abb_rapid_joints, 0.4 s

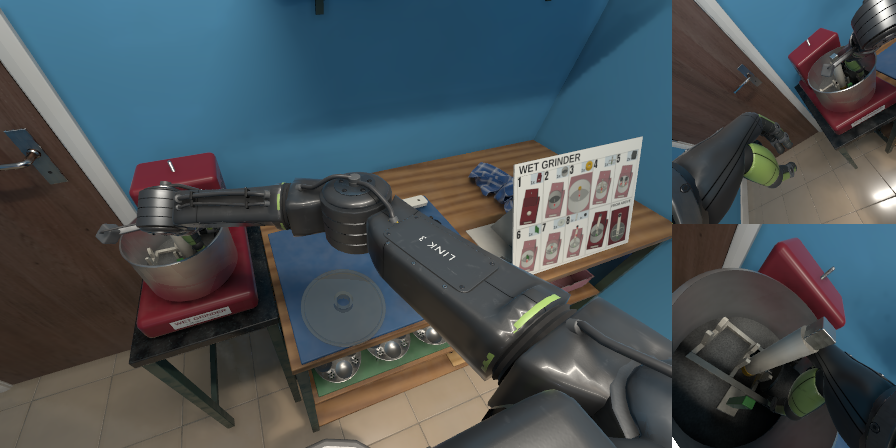R joints 82 -8 -93 57 47 -77 72, 592 94 140, 0 -12 -99, 100 -4 0, 49, tips 16 14 124, 23 79 125, 6 78 125, -10 43 56, -22 41 51. L joints 37 92 -13 129 84 -78 39, 382 357 324, -1 -1 -100, -100 1 1, 21, tips 15 -29 125, 24 -64 125, 6 -65 125, -10 -40 66, -22 -39 59. Torso joints 415. Base. Head -21 45. Camera 99 -25 626, 66 -25 -71, -35 -94 0
T_ROB_R: MoveAbsJ [82.2,-8.3,-93.2,56.9,46.9,-77.2,72.3], vmax, fine, tool0;
T_ROB_R: g_MoveTo 49.3;
T_ROB_R: Set_thumb [15.6,14.2,124.3];
T_ROB_R: Set_index [23.5,78.5,125.4];
T_ROB_R: Set_middle [6.2,78.5,125.4];
T_ROB_R: Set_ring [-10.3,42.8,56.1];
T_ROB_R: Set_little [-21.8,41.4,50.9];
T_ROB_L: MoveAbsJ [36.9,92.1,-13.4,128.7,83.7,-78.1,39.0], vmax, fine, tool0;
T_ROB_L: g_MoveTo 20.5;
T_ROB_L: Set_thumb [14.9,-28.9,124.5];
T_ROB_L: Set_index [23.6,-64.3,125.5];
T_ROB_L: Set_middle [6.2,-64.6,125.0];
T_ROB_L: Set_ring [-10.1,-40.2,65.8];
T_ROB_L: Set_little [-21.7,-39.5,59.0];
Set_torso [414.9];
Set_base [0.0,0.0,0.0];
Set_head [-20.7,45.0];

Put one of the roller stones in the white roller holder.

T_ROB_R: MoveAbsJ [82.2,-8.4,-93.2,56.8,47.0,-77.3,72.2], vmax, fine, tool0;
T_ROB_R: g_MoveTo 66.7;
T_ROB_R: Set_thumb [15.6,4.4,124.5];
T_ROB_R: Set_index [23.6,87.5,125.5];
T_ROB_R: Set_middle [6.2,87.4,125.6];
T_ROB_R: Set_ring [-10.3,41.3,58.6];
T_ROB_R: Set_little [-21.3,39.9,52.9];
T_ROB_L: MoveAbsJ [36.9,92.0,-13.4,128.7,83.7,-78.2,39.0], vmax, fine, tool0;
T_ROB_L: g_MoveTo 20.6;
T_ROB_L: Set_thumb [15.0,-29.0,124.5];
T_ROB_L: Set_index [23.5,-64.2,125.5];
T_ROB_L: Set_middle [6.2,-65.2,124.9];
T_ROB_L: Set_ring [-10.1,-40.2,65.7];
T_ROB_L: Set_little [-21.2,-39.5,59.1];
Set_base [-0.1,0.0,0.0];
Set_head [-20.6,45.0];
